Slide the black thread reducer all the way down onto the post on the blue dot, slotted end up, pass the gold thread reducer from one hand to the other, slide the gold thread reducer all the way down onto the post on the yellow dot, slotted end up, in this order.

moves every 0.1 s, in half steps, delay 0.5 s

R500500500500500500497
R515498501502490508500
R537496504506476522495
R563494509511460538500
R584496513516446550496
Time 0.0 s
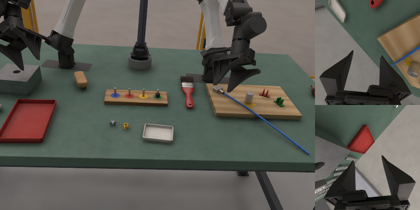C534 R401612471526554420584447492075 L562615457487570430580549534075

R593504516521438559500
R592512518522436564496
R586514517522434569500
R581514519518434571496
R574510515513434573500
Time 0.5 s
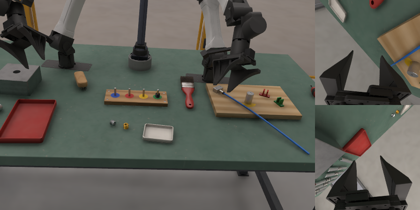C534 R408610470531557424589455503063 L562615457487570430580549534075

R569510515507434572496
R566510513502432572500
R565508510499430570496
R564508507497428569500
R565508506493426567496
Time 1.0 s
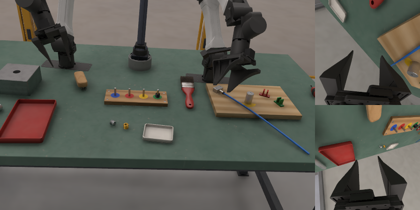C534 R431609471540574446588484544055 L562615457487570430580549534075

R562508504492424566500
R561508501490422565497
R563508498488420564500
R566510495486418563500
R568510496485416562500
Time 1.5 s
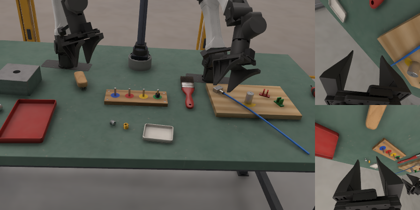C534 R449610473530588464559512580043 L562615457487570430580549534075

R568508496483416561497
R572508493481414560500
R576508489479414559500
R582512483476414557500
R590514480473414554500
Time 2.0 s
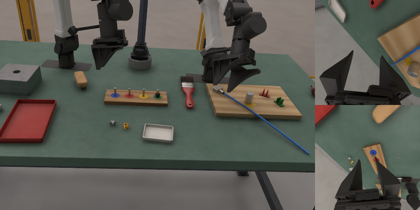C534 R467613474512595471502529596040 L562615457487570430580549534075

R590516480471412553500
R593518484470412552500
R592518486470412552500
R590516485469414549500
R585512485470420547500
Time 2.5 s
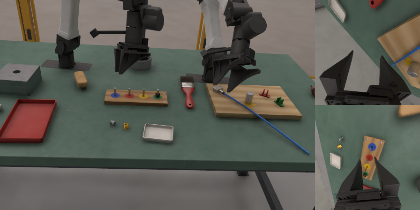C534 R481616474499594465451530582037 L562615457487570430580549534075

R580508486470426543500
R571510486473434538500
R561512488477444531500
R547518489482458524500
R533522490
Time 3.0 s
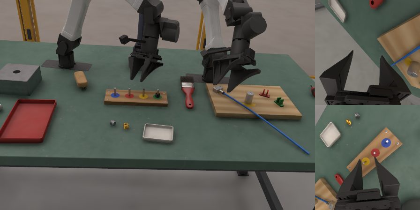C534 R497621474493587450411518543037 L562615457487570430580549534075

R521518491
R513512493
hold
hold
R506500497496498498494
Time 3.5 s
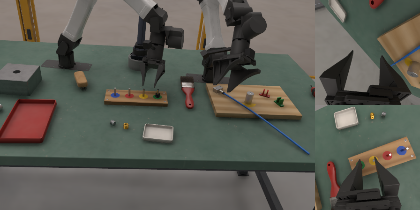C534 R507625473495579439400501509037 L562615457487570430580549534075

R523502503493498492500
R542506511492496485500
R545518513491496484500
R539530512
R535540510
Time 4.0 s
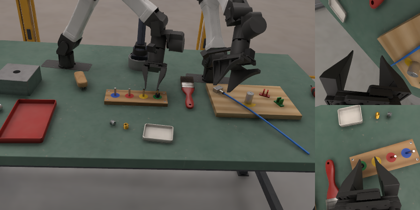C534 R509627473496578437400499505033 L562615457487570430580549534075

R532544508
R535544510
hold
hold
R535516515525492484500
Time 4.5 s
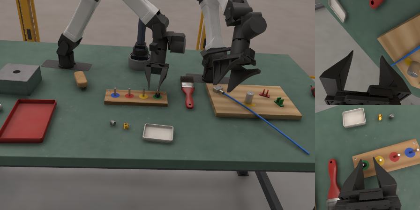C534 R511627474498573431400501504030 L562615457487570430580549534075

R533490515529492484500
R528482515530492487500
R518482512523492492500
R502504508
R497528505
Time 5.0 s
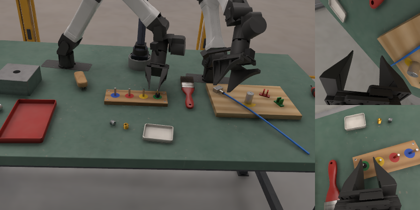C534 R511627473496568427400500506030 L562615457487570430580549534075

R498530504
hold
hold
hold
R508498498498498499500
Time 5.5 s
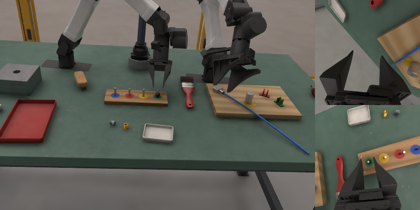C534 R514625474503576435400507503031 L562615457487570430580549534075

R508488498494498499500
R508486498493498501500
hold
hold
hold
hold
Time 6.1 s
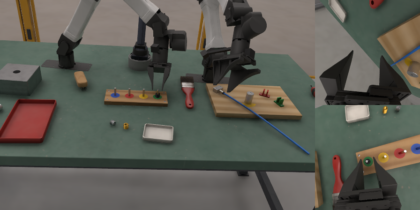C534 R514628475503577436400506503031 L562615457487570430580549534075

R502498496497498501479
hold
hold
R501498498
R501492498
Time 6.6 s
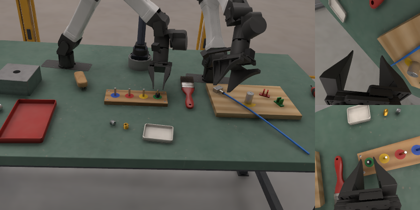C534 R515626475503576435400506502031 L562615457487570430580549534075

R498462499
R489430499497500501500
R463406496497504501500
R429406493499510502500
R387428494501516507500
R362454494501520507500
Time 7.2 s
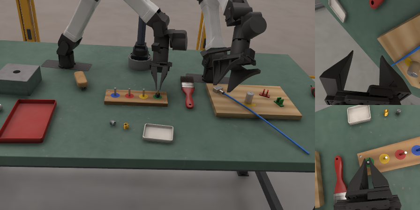C534 R515626474503575434400506502010 L562615457487570430580549534075

R358478494502520505500
R367494494503520499500
R386506493504518497500
R404514496506516494500
R426522499506512494500
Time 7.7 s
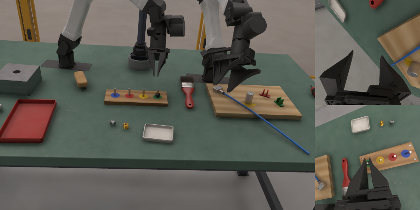C534 R507611474504575434401509505010 L562615457487570430580549534075

R445528500
R470532502503506495500
R489532503
R502524501502502496500
hold
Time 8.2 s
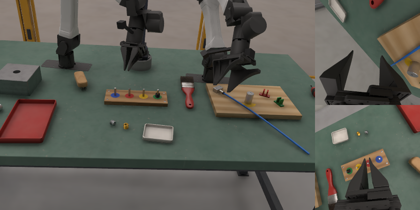C534 R485610473495576435401507516010 L562615457487570430580549534075

hold
hold
R532498504497496501507
R562490504495490504518
R599484506494484506500
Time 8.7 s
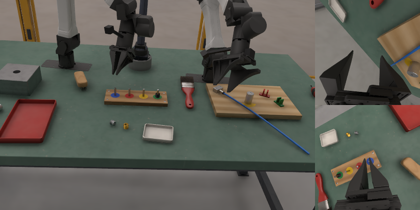C534 R477615473492577437402506519010 L562615457487570430580549534075

R620484506493482505505
R629494506493482505500
R630504504494482503500
R617516502494484503500
R600522500495486502503
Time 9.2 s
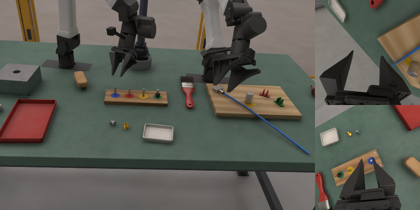C534 R482616473494577436402506517028 L562615457487570430580549534075

R578526499496488503500
R558528497496490503500
R538530498
R520530497
R510520499
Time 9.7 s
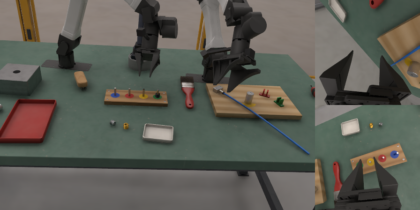C534 R504615474500575434400506507033 L562615457487570430580549534075

hold
R504504497
hold
R504504497497500501496
R504522502501502498500
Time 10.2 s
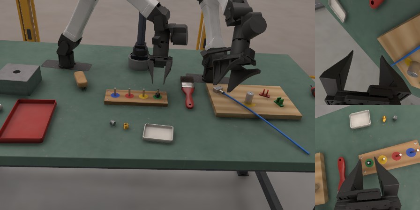C534 R515621474502575434400505502036 L562615457487570430580549534075

R505544507507502495500
R502556508
R502560508508504493500
R505550507
R509538505
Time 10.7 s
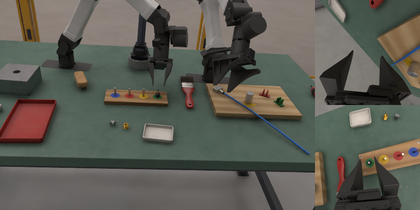C534 R515623474503575434400505501032 L562615457487570430580549534075

R507524504
hold
hold
hold
R504506502502500496478
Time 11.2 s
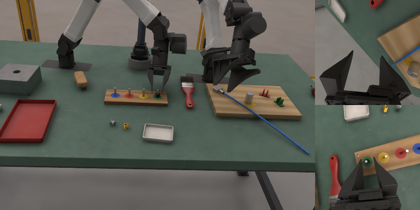C534 R514631475502576436400504502032 L562615457487570430580549534075

hold
hold
hold
R503500504
R501472503503500499494
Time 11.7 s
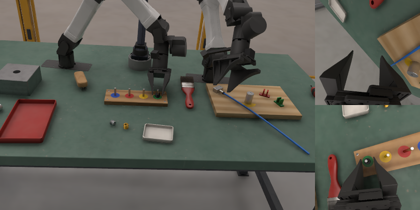C534 R515633475503577436400506503032 L562615457487570430580549534075

R495438502
R469412495502504501500
R435406490501508503500
R398426491502512505500
R369452490502516508500
R360476495504518505500
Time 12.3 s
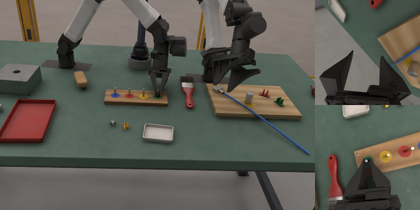C534 R515632475504577436400507503015 L562615457487570430580549534075

R369492498503518499500
R383504498502516496500
R401512499502514496500
R422516497501512494500
R446522496501510494500
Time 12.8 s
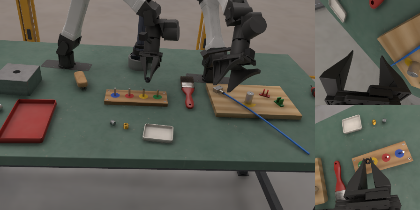C534 R502617473501577436401508508015 L562615457487570430580549534075

R470528497501506494500
R488530501
R500524500501502494500
hold
hold
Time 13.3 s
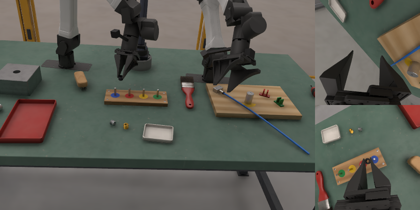C534 R480618473493577437402506518015 L562615457487570430580549534075

hold
R504510502501500498500
R502516501502498501500
R501520503
R502518501
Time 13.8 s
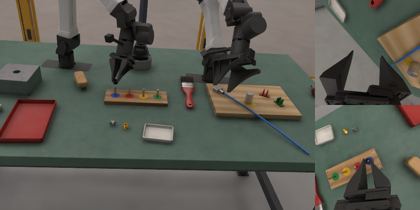C534 R477622473493577437402507519015 L562615457487570430580549534075

R502514501
hold
hold
R504504500
R504504500
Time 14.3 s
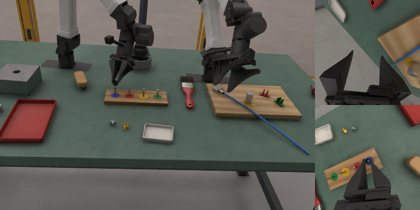C534 R477624473493577437402506519015 L562615457487570430580549534075

R503506499
R504510497
R504512497
R504514497
R504516497
R504516497
R503516499
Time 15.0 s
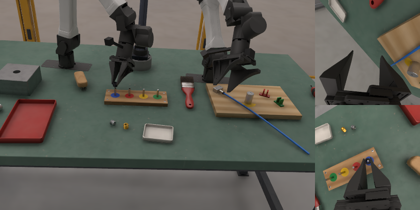C534 R477625473493577437402507519015 L562615457487570430580549534075

R504514500
R503514499
R503516499
R503518499
hold
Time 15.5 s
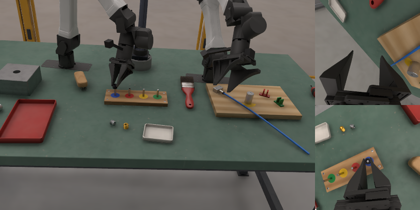C534 R476627473492577437402506519015 L562615457487570430580549534075

hold
hold
R504518502
R504526505504500497500
R504534505
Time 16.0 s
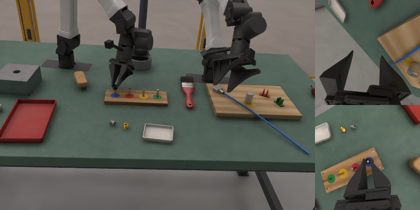C534 R477628472493576436402507519015 L562615457487570430580549534075

R504544505505500496500
R504542505
R504546505
R505548507
R505548507
hold
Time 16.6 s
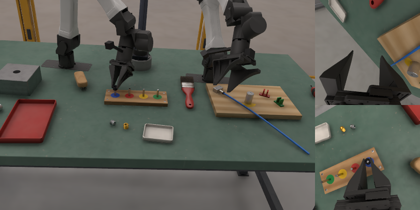C534 R477629472492576435402506519015 L562615457487570430580549534075

R505544512
hold
hold
R503528506515500497500
R503516504511502501500
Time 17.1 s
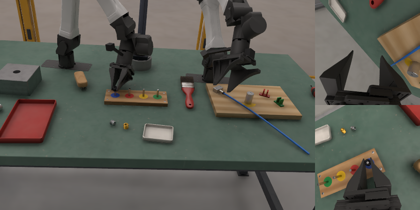C534 R476631472492571430402507519016 L562615457487570430580549534075

R501506503505502503500
R501500503503502504500
R500496500499502502500
R500494500499502502500
R501494498497502501500
hold
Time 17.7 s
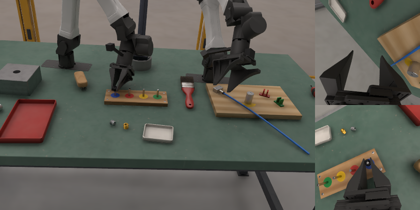C534 R476631472491571430402506519015 L562615457487570430580549534075

R499496497497502501500
hold
hold
R498496499496502498500
R500498500497502496500
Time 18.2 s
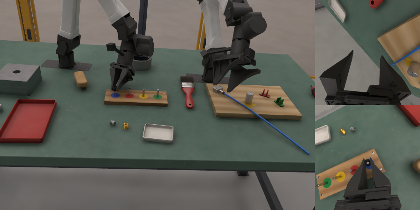C534 R476630472489570430402505520015 L562615457487570430580549534075

R500502500
R498506499
R500510500
R498514499
R500518500
R502522501505500498500
R501528503511500497500
R503532504515498497500
R500500500500500500500
